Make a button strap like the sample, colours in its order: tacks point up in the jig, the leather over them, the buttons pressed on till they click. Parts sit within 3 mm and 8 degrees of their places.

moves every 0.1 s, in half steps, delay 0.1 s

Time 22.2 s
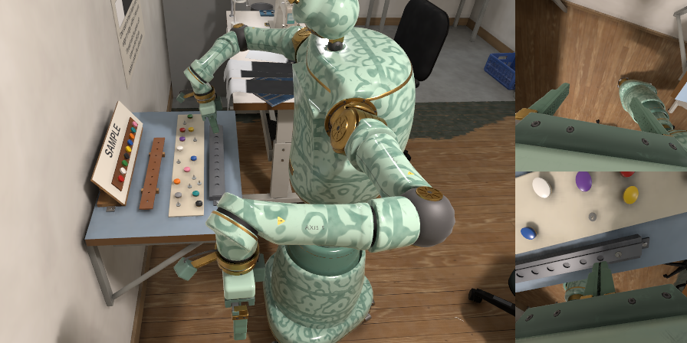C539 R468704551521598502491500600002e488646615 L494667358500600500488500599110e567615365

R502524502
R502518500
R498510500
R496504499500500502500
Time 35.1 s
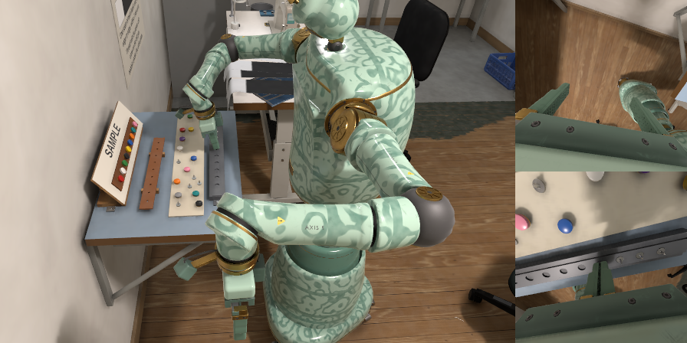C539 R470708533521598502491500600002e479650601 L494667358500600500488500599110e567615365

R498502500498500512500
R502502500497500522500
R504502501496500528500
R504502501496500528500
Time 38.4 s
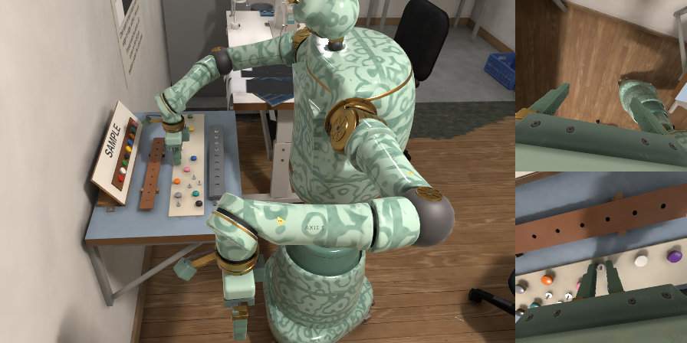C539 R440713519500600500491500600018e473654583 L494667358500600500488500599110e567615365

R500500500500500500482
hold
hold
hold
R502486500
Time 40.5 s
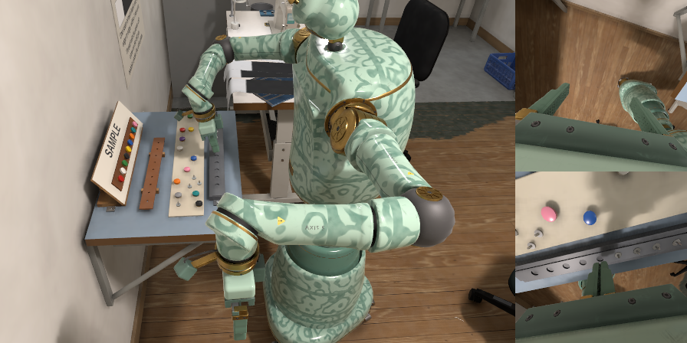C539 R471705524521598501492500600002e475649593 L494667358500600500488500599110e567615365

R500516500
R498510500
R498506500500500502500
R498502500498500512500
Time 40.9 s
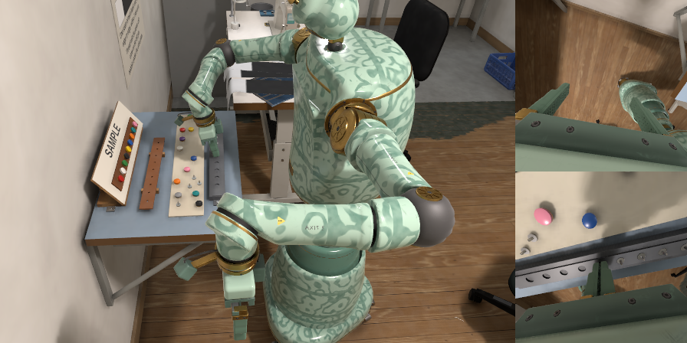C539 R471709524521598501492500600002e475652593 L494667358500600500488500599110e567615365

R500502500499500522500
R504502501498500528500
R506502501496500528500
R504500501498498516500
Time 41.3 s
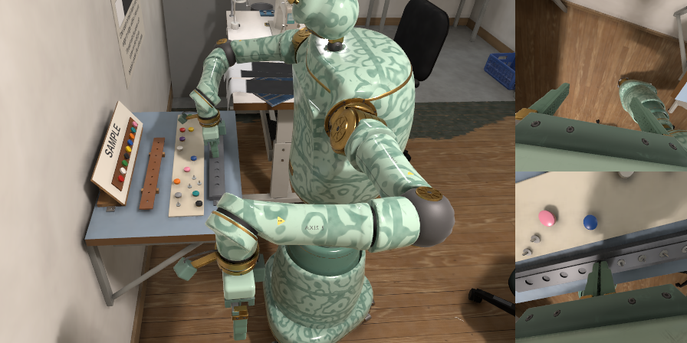C539 R470710523507600501492500600002e476652594 L494667358500600500488500599110e567615365

hold
R504500501500500498500
hold
R504500501500500500516
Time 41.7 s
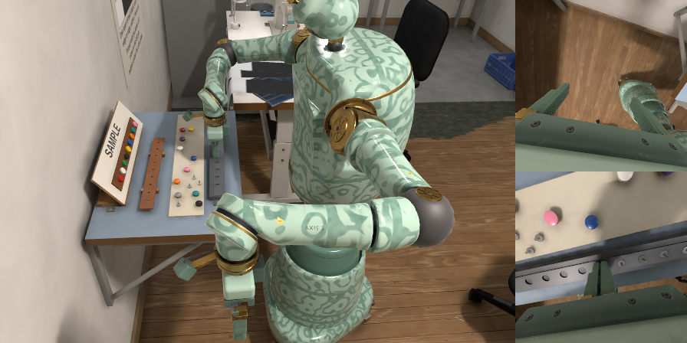C539 R470710523500600500491500600002e477652595 L494667358500600500488500599110e567615365

hold
hold
R502498500500500498500
R500496500
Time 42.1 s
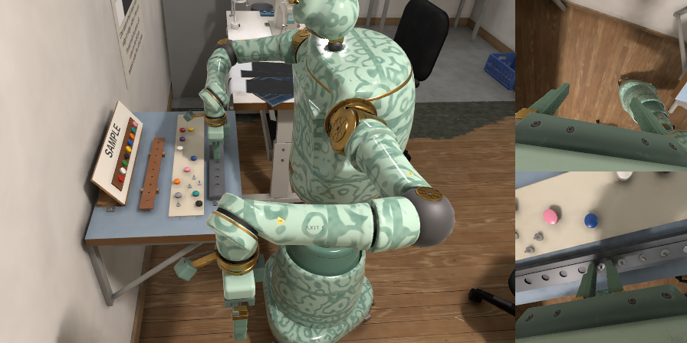C539 R471710523499600500491500600018e477652595 L494667358500600500488500599110e567615365

R498480500
R493466493
R475472462e479488459
R453488427e472502424
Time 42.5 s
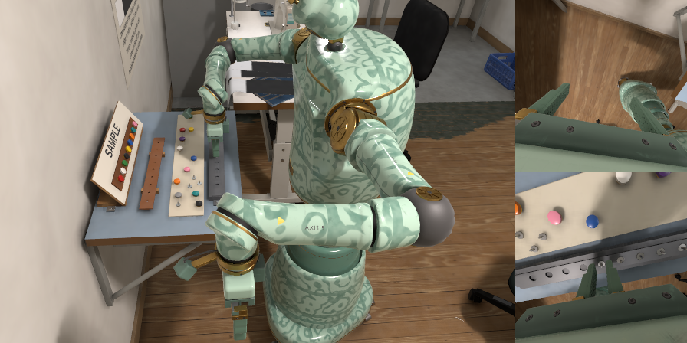C539 R470706523500600500491500600018e476650595 L494667358500600500488500599110e567615365

R441504408
R441510408
R453512427
R468508451
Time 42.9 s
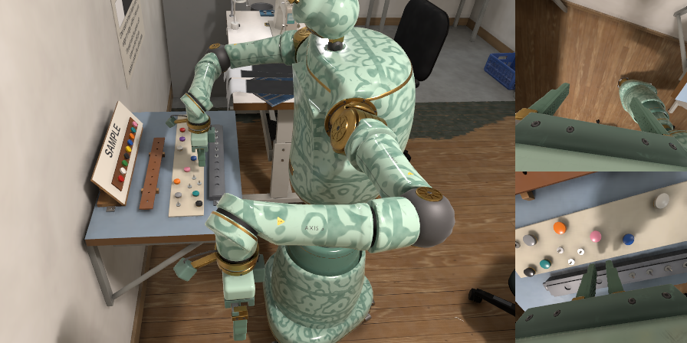C539 R459706506501600500491500600018e470651577 L494667358500600500488500599110e567615365

R483504476
hold
hold
hold
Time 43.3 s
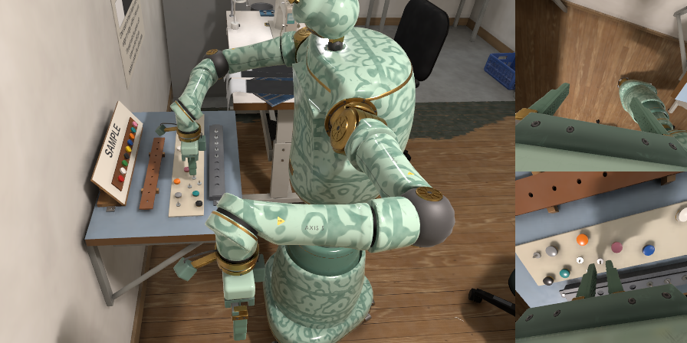C539 R455707500501600500492500600018e469651570 L494667358500600500488500599110e567615365

R502512498
R502526498
R502528498
R502520500
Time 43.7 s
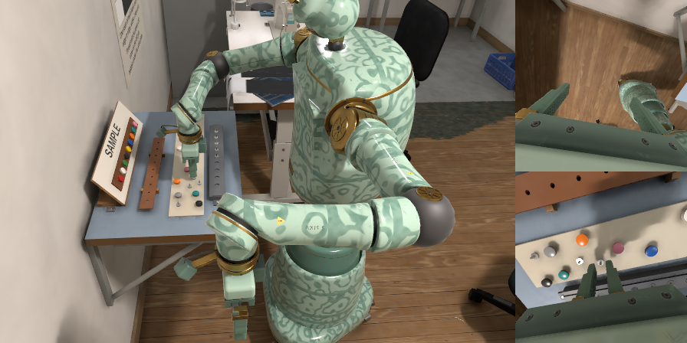C539 R455710499500600500491500600018e470653570 L494667358500600500488500599110e567615365

R502510500
hold
hold
R500498500500500500482
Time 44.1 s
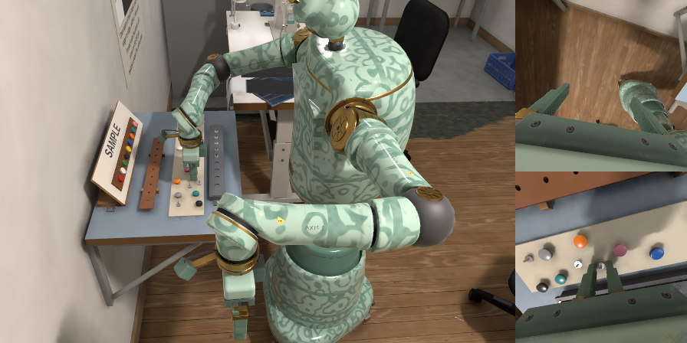C539 R455712499500600500491500600018e470655570 L494667358500600500488500599110e567615365

hold
hold
hold
R500496502
R500484502
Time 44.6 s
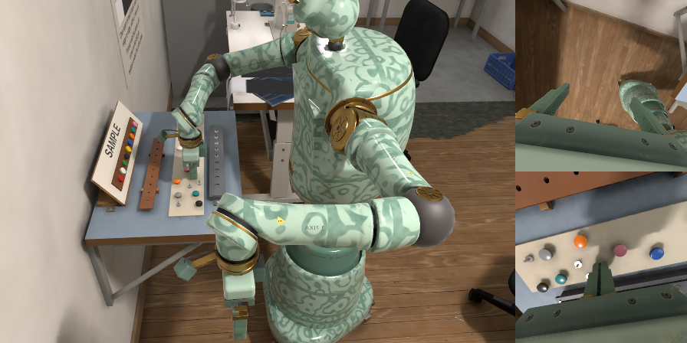C539 R455712499500600500491500600003e470655570 L494667358500600500488500599110e567615365

R505468505500500498500
R525460521501500492500
R547460540502500486500e499478540
R561474558503500480500
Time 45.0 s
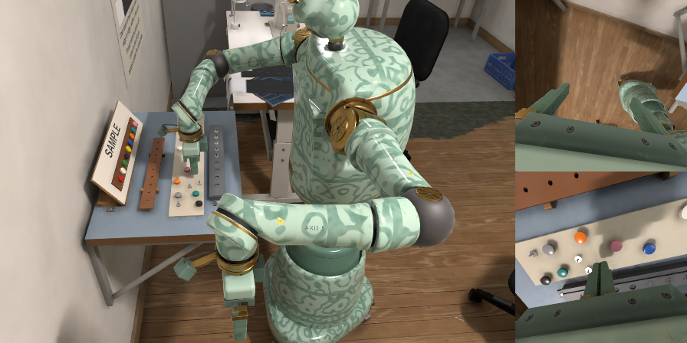C539 R457707501502600500491500600003e469651572 L494667358500600500488500599110e567615365

R566490563503500478500
R556500554503500478500
R540500535502500482500
R522500519502500488500
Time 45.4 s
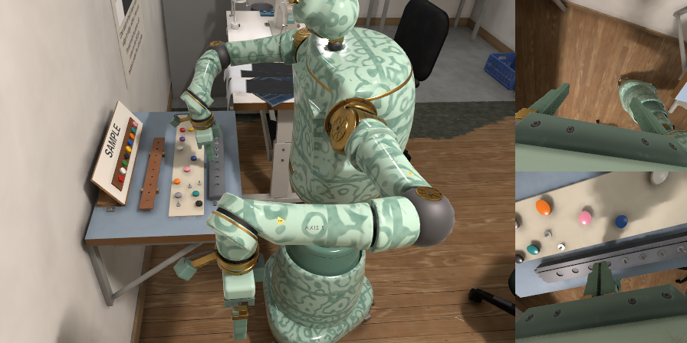C539 R469704512516599501491500600003e471649583 L494667358500600500488500599110e567615365

R509500507
hold
hold
R500514500
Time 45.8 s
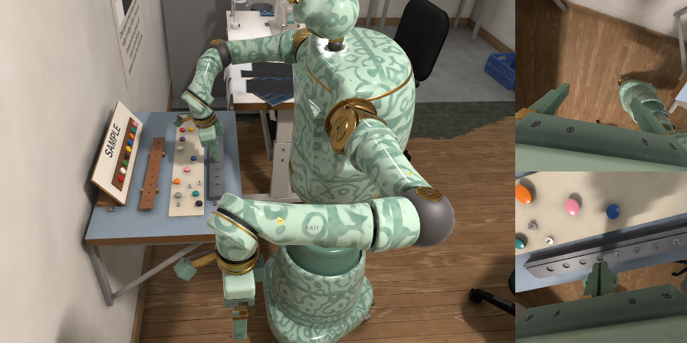C539 R472704515521598502491500600003e472649585 L494667358500600500488500599110e567615365

R500526500
R500526500
R500516500
R498508500
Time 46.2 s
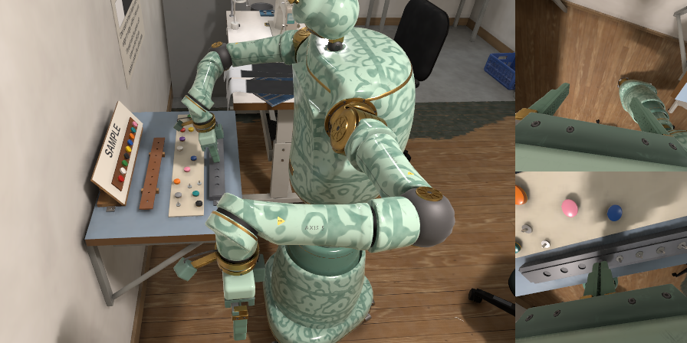C539 R472708515521598502491500600003e472652585 L494667358500600500488500599110e567615365

R498504500500500502500
R498502500498500512500
R500502500499500522500e505508509
R502502500498500528500
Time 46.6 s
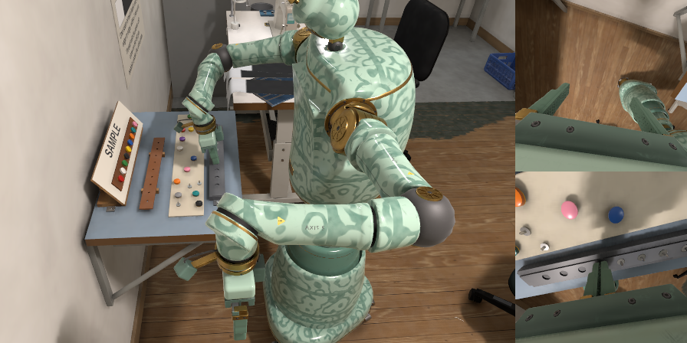C539 R471709515518598501491500600003e473652585 L494667358500600500488500599110e567615365

R502502500497500526500
R502502500498500516500
R502502500499500506500
hold
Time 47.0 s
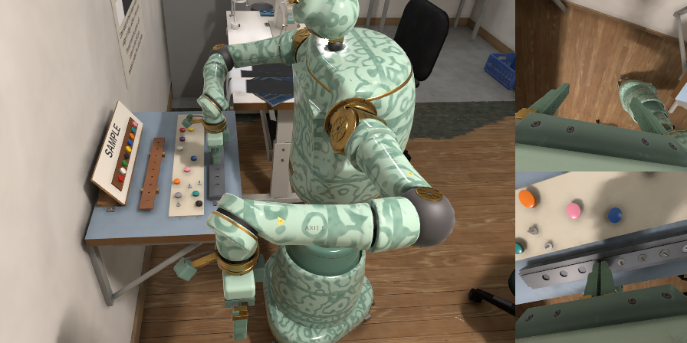C539 R471709514500600500491500600003e473654587 L494667358500600500488500599110e567615365

hold
R500500500500500500500
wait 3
R500500500500500500516
hold
hold
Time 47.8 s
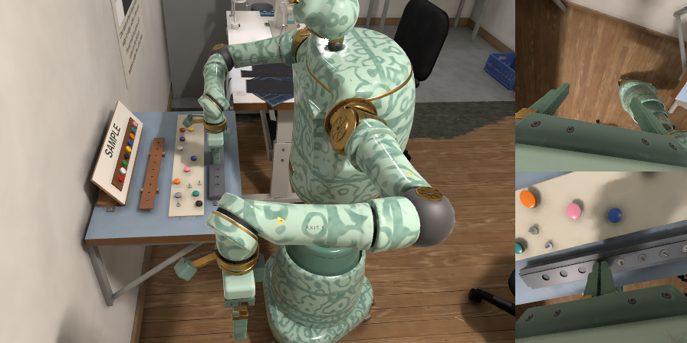C539 R471709514500600500491500600012e473653587 L494667358500600500488500599110e567615365

hold
R502498500
R502486502
R500472500
R485468474
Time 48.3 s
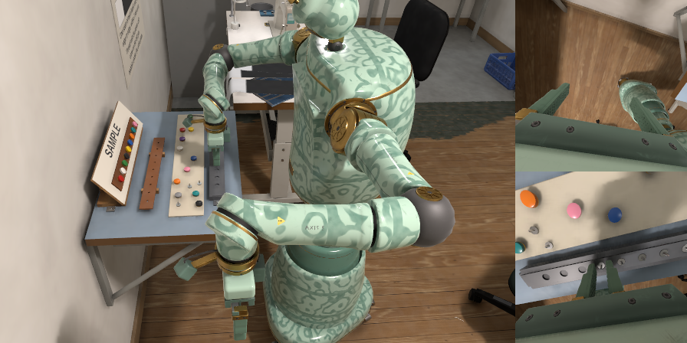C539 R471709514500600500491500600019e473653587 L494667358500600500488500599110e567615365

R469472442
R458484420
R455496413
R463502429500500500500e491508426
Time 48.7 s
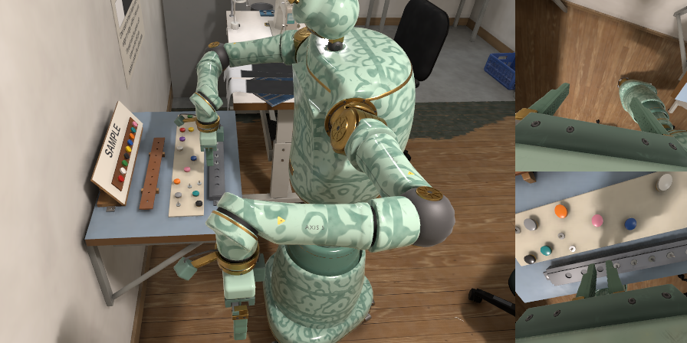C539 R466703504500600500491500600019e469649576 L494667358500600500488500599110e567615365

R472500450e497506447
R487500476e501506474
R495500491e501504492
hold
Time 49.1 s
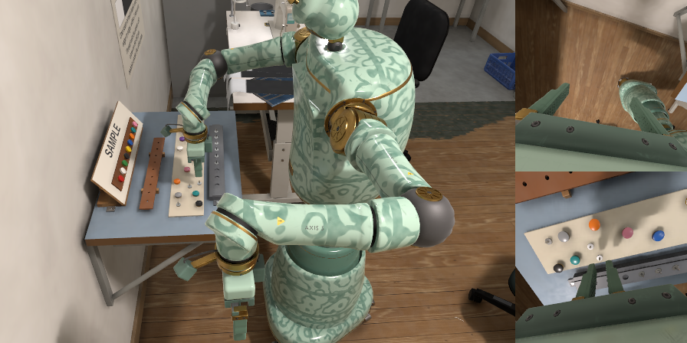C539 R460703493500600501491499600019e468649565 L494667358500600500488500599110e567615365

hold
hold
hold
R502524500
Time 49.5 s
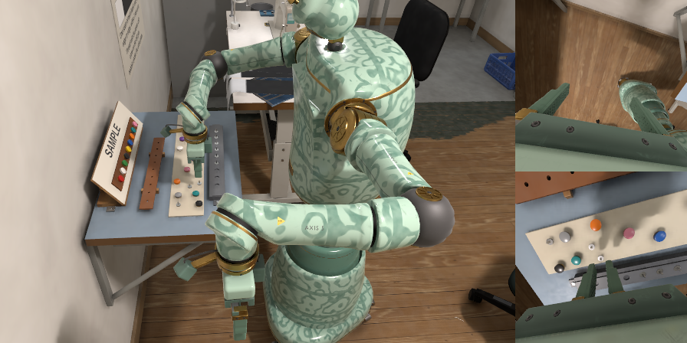C539 R460704493500600500491500600019e468650564 L494667358500600500488500599110e567615365

R500548500
R500546500
R502526500
R502512502
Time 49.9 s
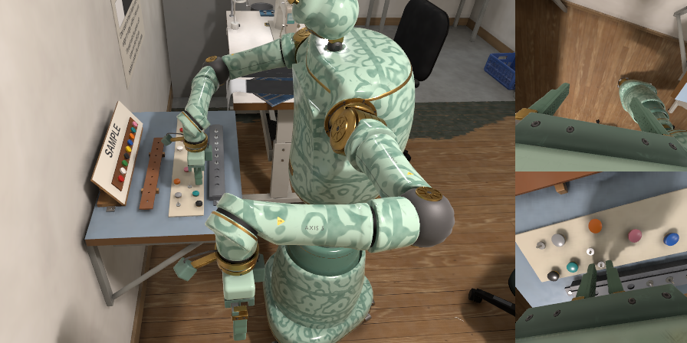C539 R459711493500600500491500600019e469654564 L494667358500600500488500599110e567615365

hold
hold
R500498500500500500482
hold
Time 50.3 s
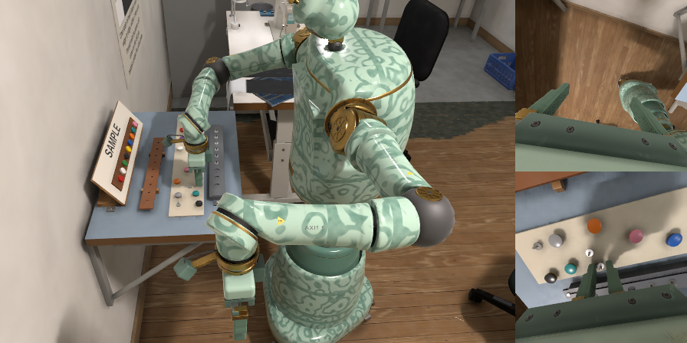C539 R460712493500600500491500600017e470655564 L494667358500600500488500599110e567615365

hold
hold
R502496500
R502478502500500498500
R509460509501500494500
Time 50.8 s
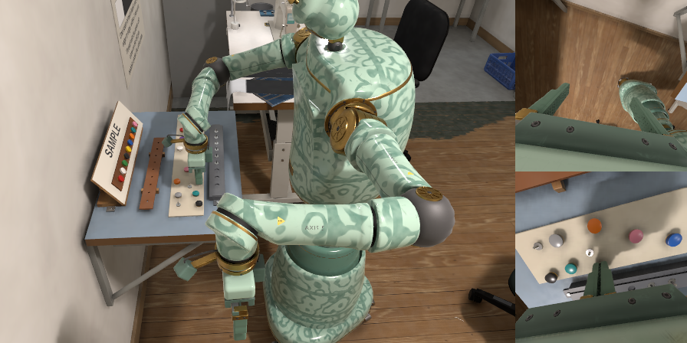C539 R460712493500600500491500600003e470655564 L494667358500600500488500599110e567615365

R534456535500500486500
R559466560501500478500
R561482562503500474500
R548494547503500474500e507502537
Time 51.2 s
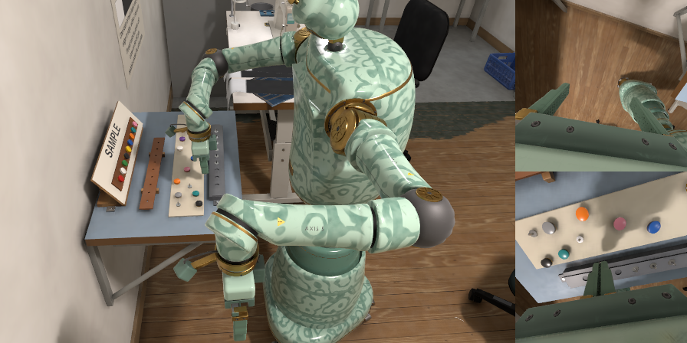C539 R466704499509600500491501600003e469650571 L494667358500600500488500599110e567615365

R527500524502500482500
R511502509
hold
hold
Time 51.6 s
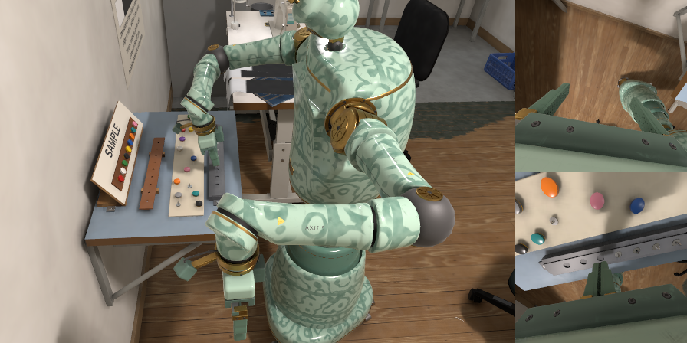C539 R472704506521598502491500600003e470650576 L494667358500600500488500599110e567615365

R502512500
R502524500
R502524500
R500516500
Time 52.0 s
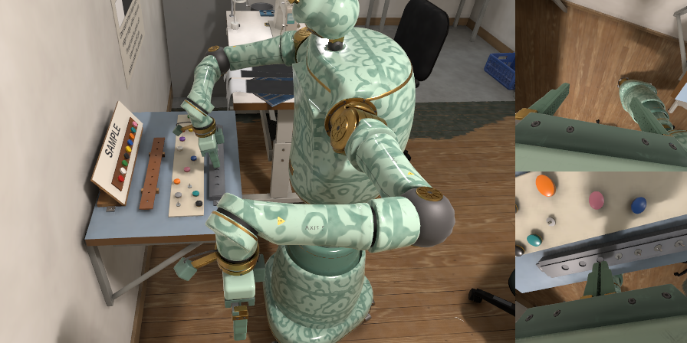C539 R472706506521598502491500600003e470652576 L494667358500600500488500599110e567615365

R498510500
R496506499500500502500
R498502500498500512500
R502502500499500522500
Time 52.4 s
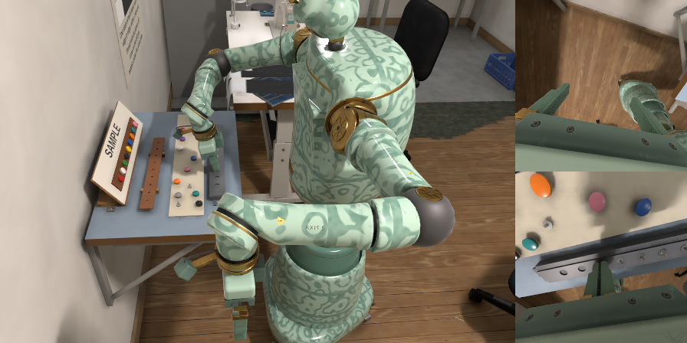C539 R472709506520598502491500600003e471653576 L494667358500600500488500599110e567615365

R504502501498500528500
R504502501497500526500
R504500501498500516500
R502500500
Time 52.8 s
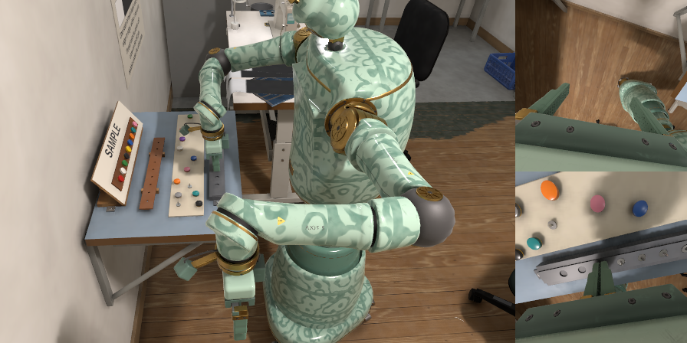C539 R472709506502600500491500600003e471653578 L494667358500600500488500599110e567615365

R502500500500500500500
hold
hold
R502500500500500500516
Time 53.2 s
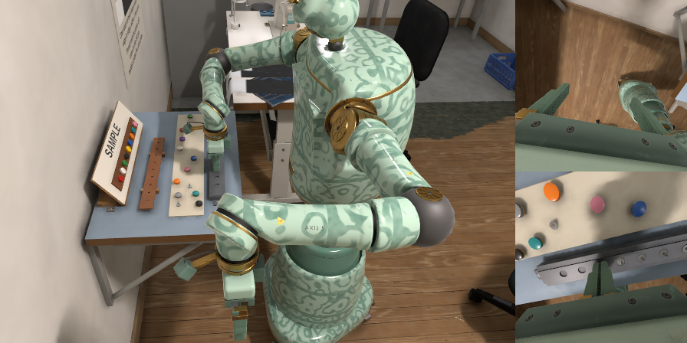C539 R472709506500600500491500600003e471653578 L494667358500600500488500599110e567615365

hold
hold
hold
R500496500
R500482502
